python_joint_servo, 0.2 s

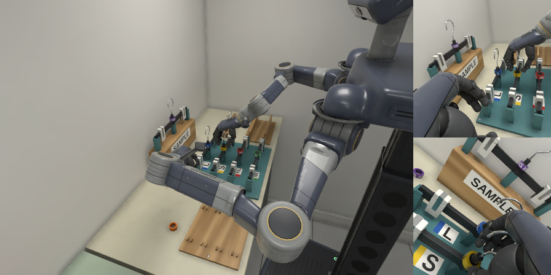R joints 17 83 -101 100 37 -71 83, 499 30 114, 12 2 -99, 97 23 12, 28, tips 15 25 124, 21 68 125, 4 68 126, -13 69 122, -27 70 109. L joints 79 75 -81 78 129 -78 -40, 452 308 192, -18 -52 -83, -74 63 -23, 38, tips 15 -20 124, 24 -73 125, 6 -73 126, -10 -40 66, -22 -39 59. Torso joints 584. Base. Camera 66 819 698, 47 -71 -52, -84 -53 -3
right.servo_j([0.290, 1.447, -1.755, 1.752, 0.640, -1.240, 1.449])
right.gripper.move(0.028)
right.move_thumb(0.015, 0.025, 0.124)
right.move_index(0.021, 0.068, 0.125)
right.move_middle(0.004, 0.068, 0.126)
right.move_ring(-0.013, 0.069, 0.122)
right.move_little(-0.027, 0.070, 0.109)
left.servo_j([1.386, 1.302, -1.422, 1.365, 2.254, -1.358, -0.705])
left.gripper.move(0.038)
left.move_thumb(0.015, -0.020, 0.124)
left.move_index(0.024, -0.073, 0.125)
left.move_middle(0.006, -0.073, 0.126)
left.move_ring(-0.010, -0.040, 0.066)
left.move_little(-0.022, -0.039, 0.059)
torso.move(0.584)
base.move(0.000, 0.000, 0.000)

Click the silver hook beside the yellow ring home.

right.servo_j([0.289, 1.420, -1.792, 1.803, 0.479, -1.284, 1.557])
right.move_middle(0.004, 0.069, 0.126)
right.move_little(-0.027, 0.071, 0.109)
left.move_thumb(0.014, -0.020, 0.124)
left.move_index(0.024, -0.074, 0.125)
left.move_little(-0.021, -0.040, 0.059)
